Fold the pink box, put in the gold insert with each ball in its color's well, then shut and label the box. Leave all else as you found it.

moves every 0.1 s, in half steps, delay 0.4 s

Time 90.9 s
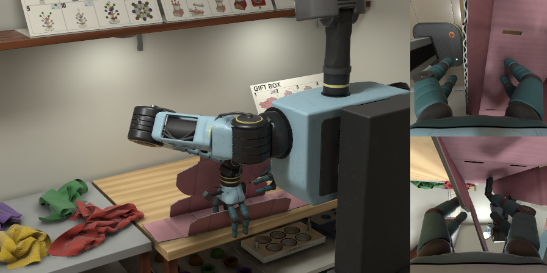C519 R533681683420529447556502417042t518472631i519530631m481530631r481470631e642640680 L516697643499600503451497587085t518551631i519450631m481450631r481551631e465605599

R491498509t501499500
Rt500499500
Rt500499500 Lr500502501
R500500500 Lt501499501
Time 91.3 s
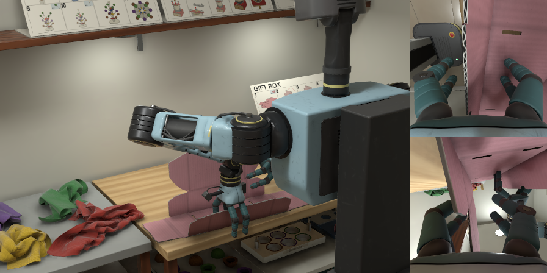C519 R530680689418528450547482414042t518472631i519530631m481530631r481470631e638639681 L516697643499600503451497587085t518551631i519450631m481450631r481551631e465605599

hold
hold
Rt499500500
R498502500
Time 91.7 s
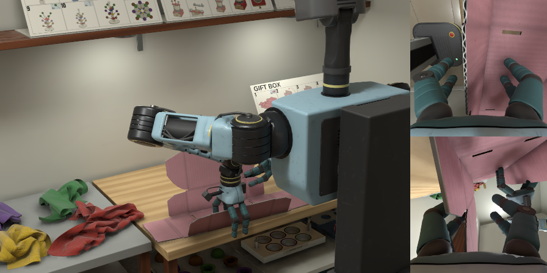C519 R529679690418528450544475414044t519470631i519530631m481530631r481470631e637639682 L516697643499600503451497587085t518551631i519450631m481450631r481550631e465605599

Lt500498500
R498502500
hold
hold
